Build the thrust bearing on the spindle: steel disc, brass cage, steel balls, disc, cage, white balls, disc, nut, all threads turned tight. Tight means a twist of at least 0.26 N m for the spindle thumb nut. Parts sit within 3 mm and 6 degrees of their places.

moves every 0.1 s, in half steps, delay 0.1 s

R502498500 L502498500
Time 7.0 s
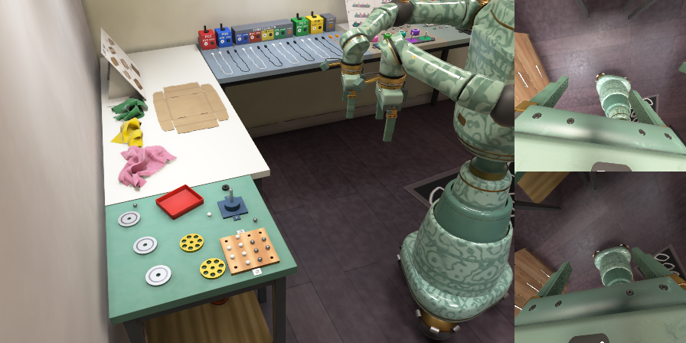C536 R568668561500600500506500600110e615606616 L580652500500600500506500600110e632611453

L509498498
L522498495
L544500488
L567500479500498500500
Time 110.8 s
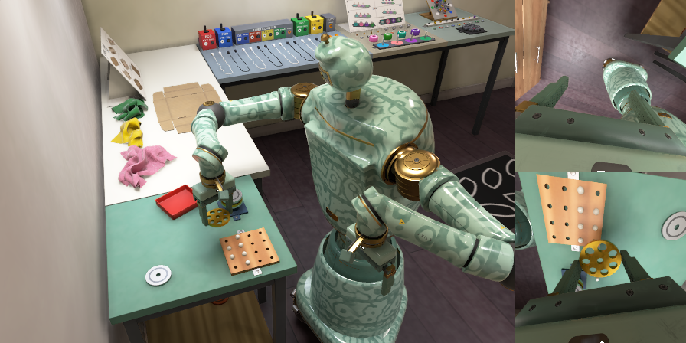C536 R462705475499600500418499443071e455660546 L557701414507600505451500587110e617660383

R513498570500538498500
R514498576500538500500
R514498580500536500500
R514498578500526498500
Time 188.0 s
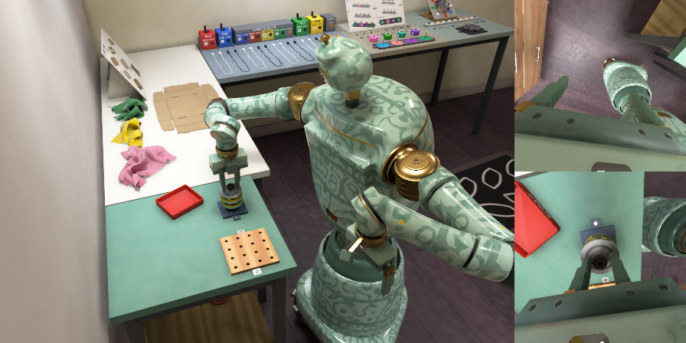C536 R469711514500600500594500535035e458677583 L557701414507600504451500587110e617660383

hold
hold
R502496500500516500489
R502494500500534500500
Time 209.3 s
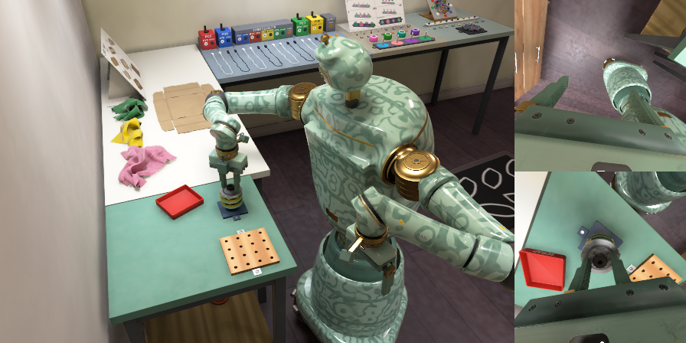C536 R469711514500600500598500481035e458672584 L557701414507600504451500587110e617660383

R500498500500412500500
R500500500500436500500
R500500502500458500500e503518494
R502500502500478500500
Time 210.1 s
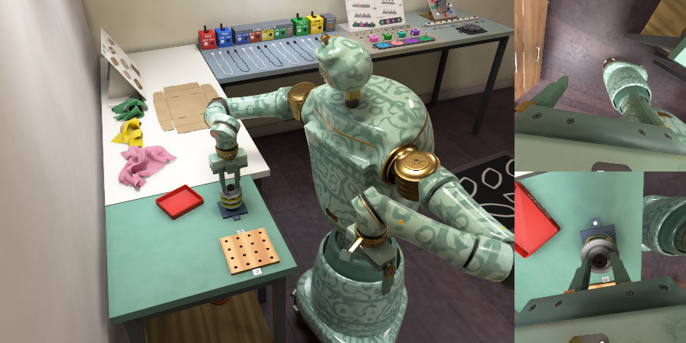C536 R469711514500600499594500533035e458676583 L557701414507600504451500587110e617660383

R500500500502516500500
R500500500502532500500
R500500500500556500500
R500500500500580500500
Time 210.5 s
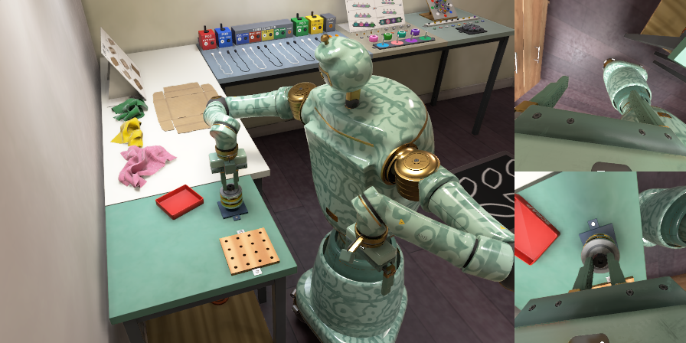C536 R469711514500600500598500517026e458675583 L557701414507600504451500587110e617660383

R500500500500598500496
R500500500500608502500
R500500502500612502500
R500500502500612500500
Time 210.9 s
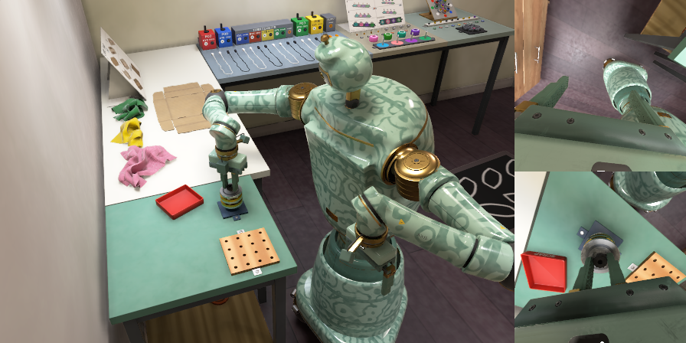C536 R469711514500600500586500449025e457669584 L557701414507600504451500587110e617660383

R500500502500614500500
R500500502502614500500e500478500
R500500500502612500500
R500500500500612502500
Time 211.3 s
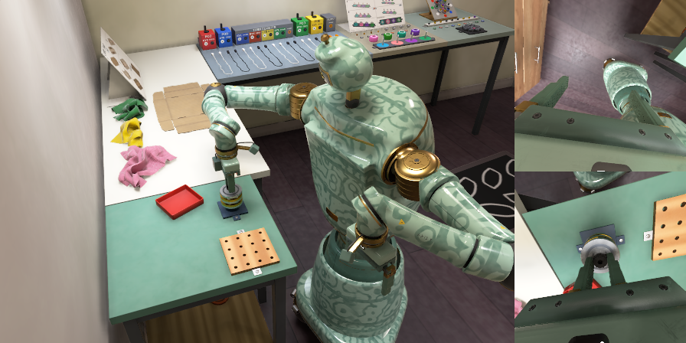C536 R469711514500600500521500402025e457664585 L557701414507600504451500587110e617660383

R500500500500614502500
R500498502500614500500
R500498502500612500500
R500498500502612500500
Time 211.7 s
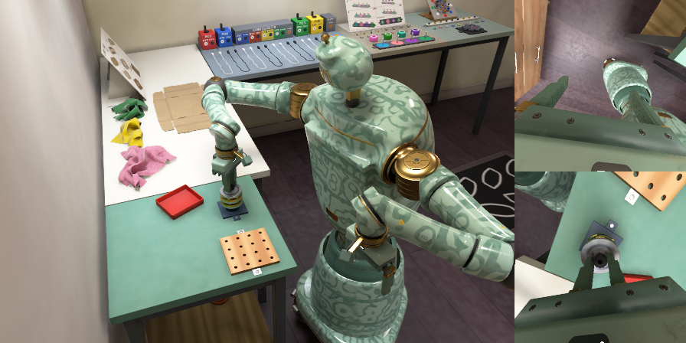C536 R469711514500600500443500418025e457658586 L557701414508600504451500587110e617660383

R500498500502614500500
R500498500500614502500
R500498500500612502500
R500498500500612500500
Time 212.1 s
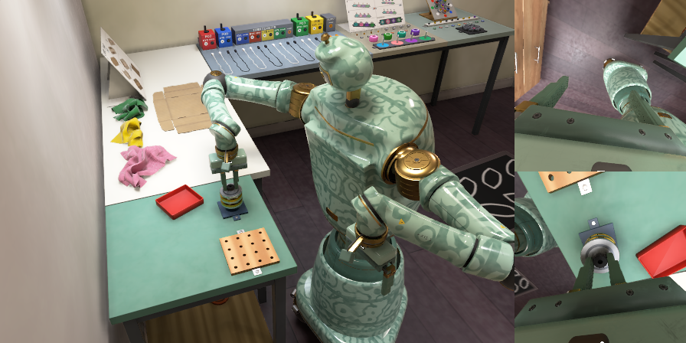C536 R469711514500600500400500495025e458651586 L557701414507600504451500587110e617660383

R500498500500614500500
R500498500500614502500
R500498500500612502500
R500498500500612500500
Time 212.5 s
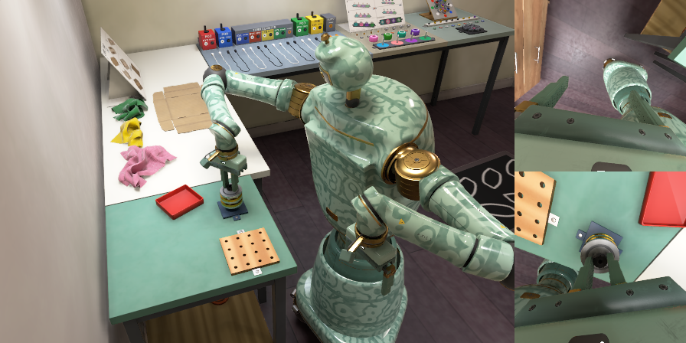C536 R469711514500600500422500562025e458647585 L557701414507600504451500587110e617660383

R500498500500614500500
R500498500500612502500
R500498502500602502500
R500498502500588502500
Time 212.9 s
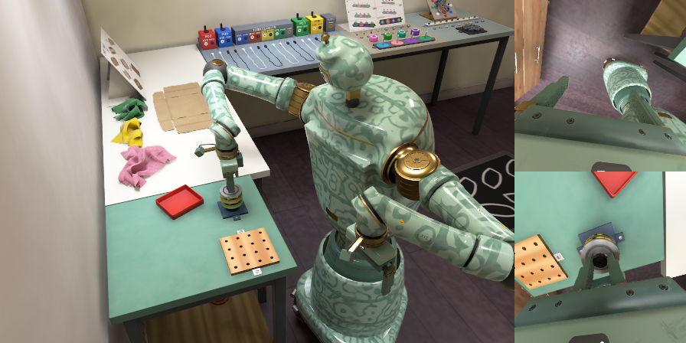C536 R469711514500600500490500600025e459642585 L557701414507600504451500587110e617660383

R500498502500564500500
R500498502500542500500
R500498502500522500500
hold
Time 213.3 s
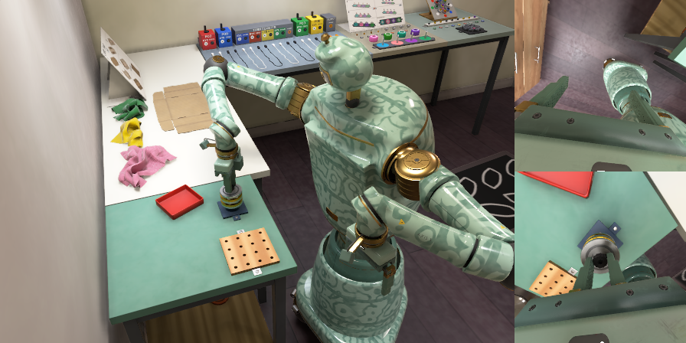C536 R469711514500600500532500595025e460639584 L557701414507600504451500587110e617660383

hold
R500498502500484500510
R500498502500466500500
R500498500500442500500
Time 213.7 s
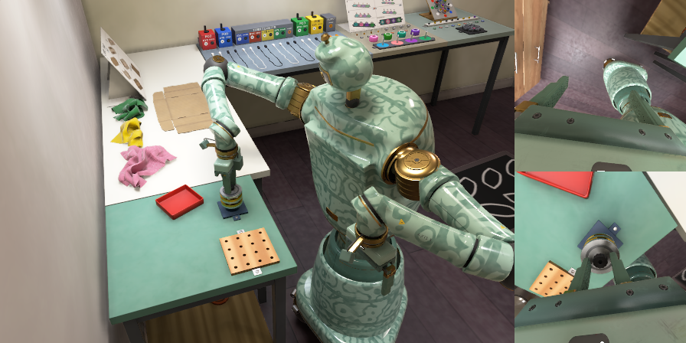C536 R469711514500600500523500597035e460639584 L556701414507600504451500587110e617660383

R500498500500420500500
R500500500500402500500
R502500500500394500500
R502500500500390500500
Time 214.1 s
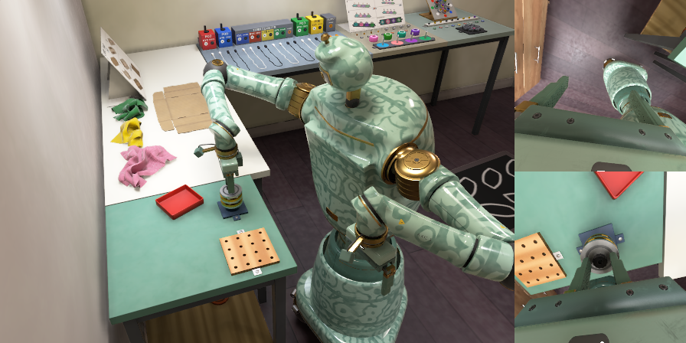C536 R469711514500600500468500595035e459642585 L556701414507600504451500587110e617660383

R502500500500388500500
R500500500500388500500
R500500500500388500500
R500498500500388500500
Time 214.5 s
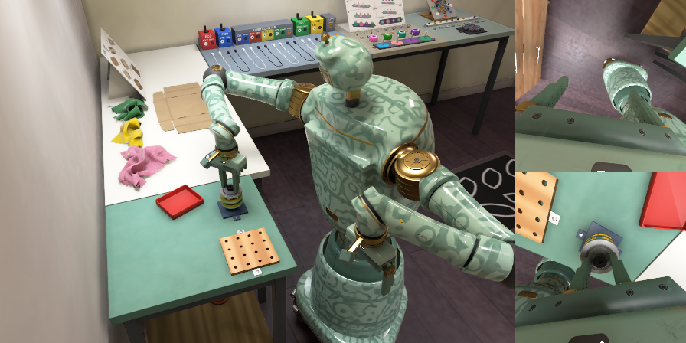C536 R469711514500600500406500533035e458649586 L557701414507600504451500587110e617660383

R502498500500388500500
R502500502500388500500
R502500502500388500500
R500500500500388500500
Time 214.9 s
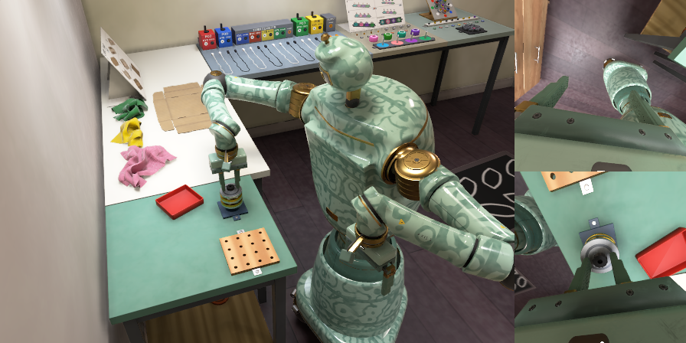C536 R469711514500600500407500463035e458653586 L557701414507600504451500587110e617660383

R500500500500388500500
R500500500500388500500
R502498500500388500500
R502498500500388500500
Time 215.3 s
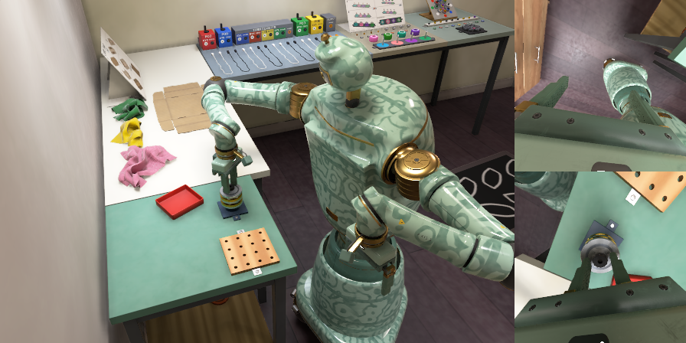C536 R469711514500600500472500404035e457659586 L556701414507600504451500587110e617660383

R502500500500388500500
R500500500500388500500
R500500500500388500500e499534494
R500500500500388500500
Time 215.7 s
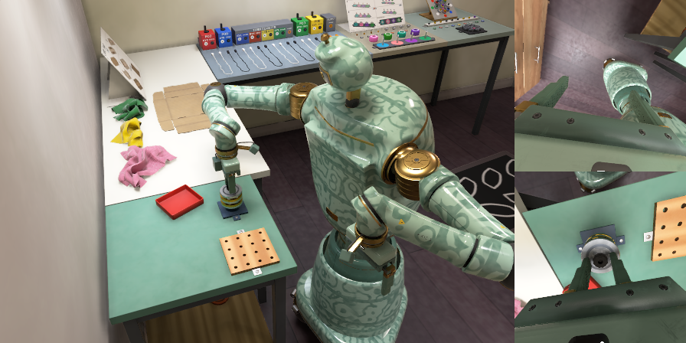C536 R469711514500600500550500414035e457665585 L557701414507600504451500587110e617660383

R502500500500388500500
R500498500500388500500
R502500502500388500500
R502500500500388500500
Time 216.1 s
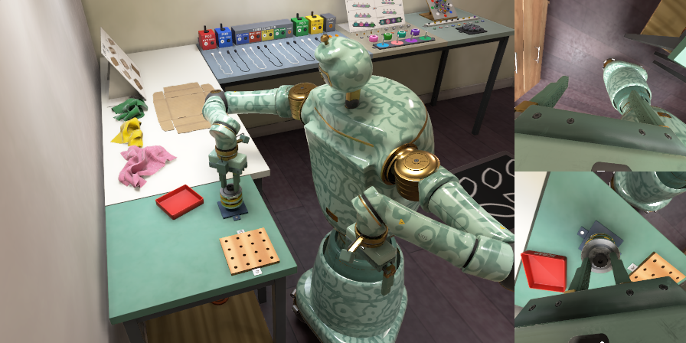C536 R469711514500600500595500468035e457670584 L557701414507600504451500587110e617660383

R502500500500390500500
R500500500502400500500e504532491
R500500500502414500500
R500500500500434498500
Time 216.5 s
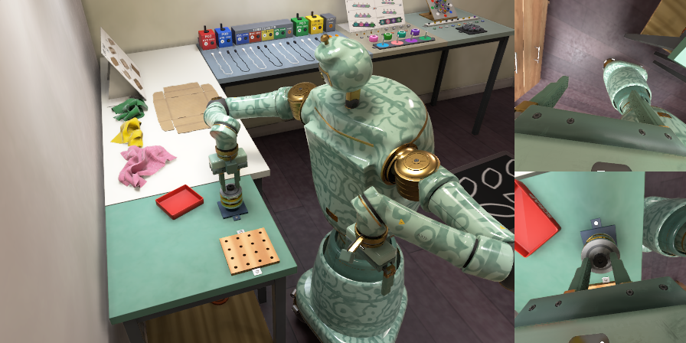C536 R469711514499600500591500541035e458676583 L557701414507600504451500587110e617660383

R502498500500456498500
R500498502500478500500
hold
hold
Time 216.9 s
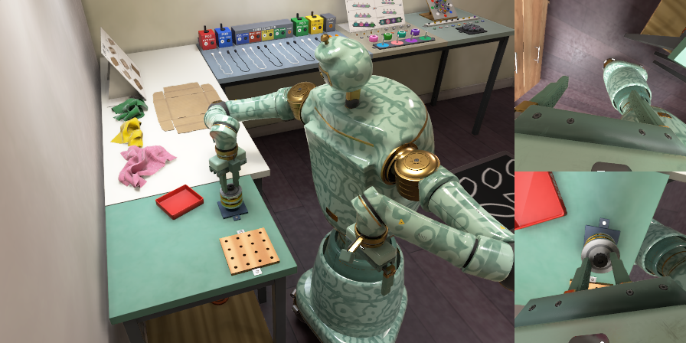C536 R469711514500600500576500565035e458679582 L557701414507600504451500587110e617660383

R502500500
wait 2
R500500500500516500488
R502502500500534500500
R502500502500558500500
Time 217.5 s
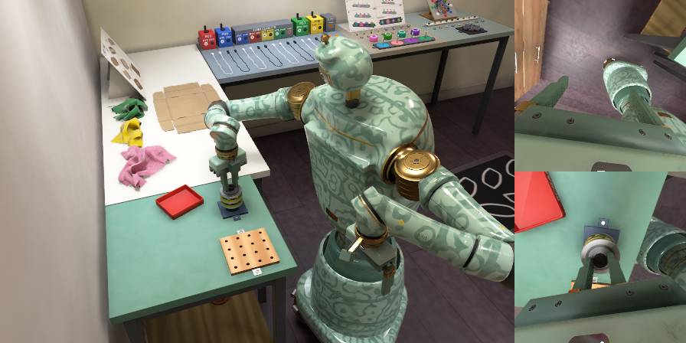C536 R469711514500600500581500559025e458679582 L557701414507600504451500587110e617660383

R502500502500578500500
R502500502500598500497
R502500502500608502500e498476510
R502500502500612500500
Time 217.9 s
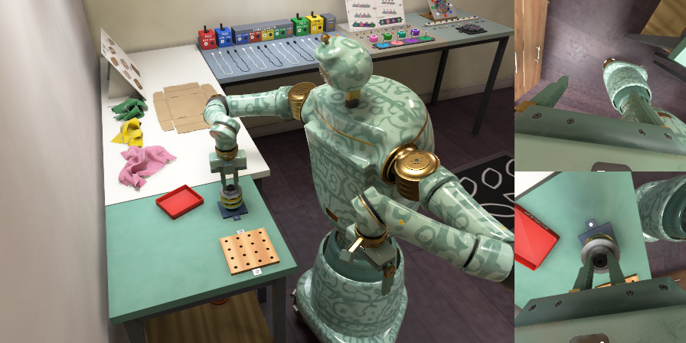C536 R469711514500600500600500503025e458674584 L557701414507600504451500587110e617660383

R502500502500612500500
R502500502500614500500
R502500502500608500500
R502500502500584500500
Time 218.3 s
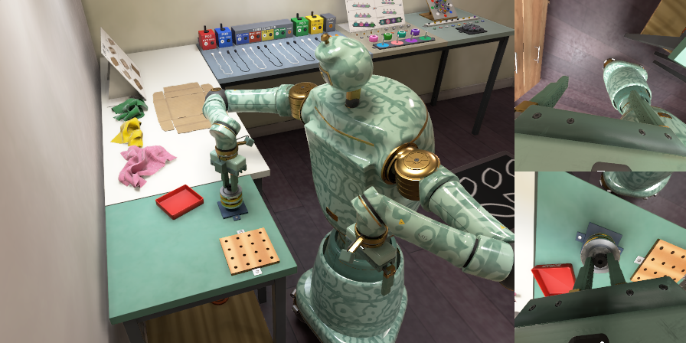C536 R469711514500600499571500430025e458668585 L557701414508600504451500587110e617660383

R502500502502556500500
R502500502502540500500
R502500502500536500500
R500500500500496500500
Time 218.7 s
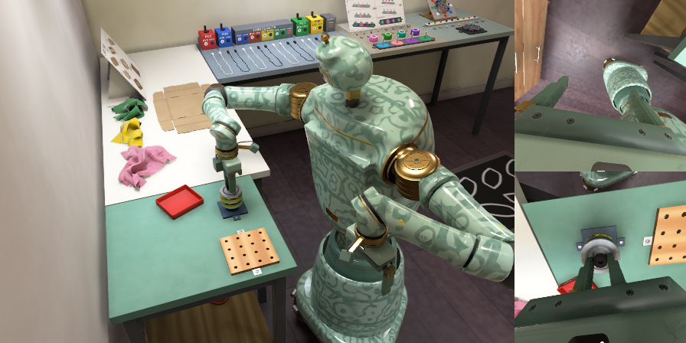C536 R469711514499600500535500406026e457664586 L557701414507600504451500587110e617660383

R500498500
hold
hold
hold
R502498502500508500492
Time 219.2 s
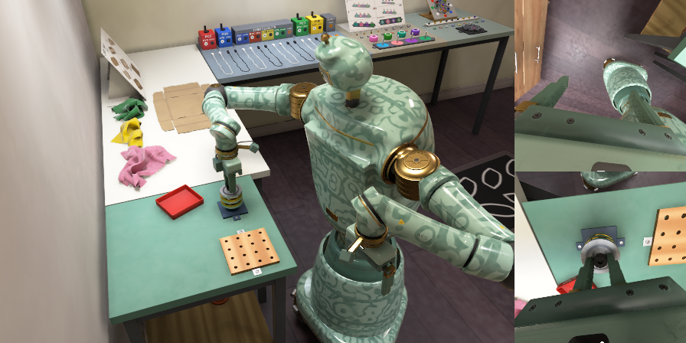C536 R469711514499600500542500409025e457664585 L556701414507600504451500587110e617660383

R502498502500516500500
R502498502500514500500
hold
R500498500500504500504
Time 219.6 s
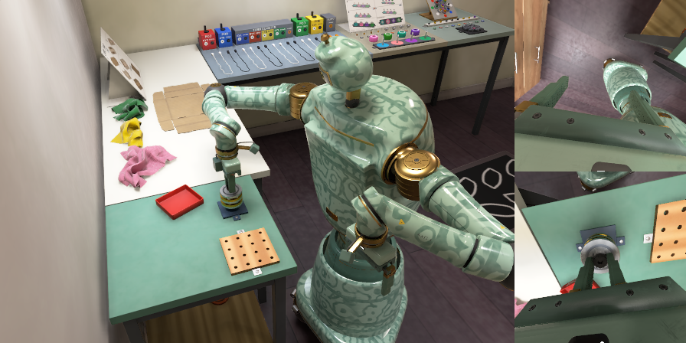C536 R469711514499600500536500407025e457664585 L556701414507600504451500587110e617660383

hold
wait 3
R502498502500506500500
R502498502500510500500
hold
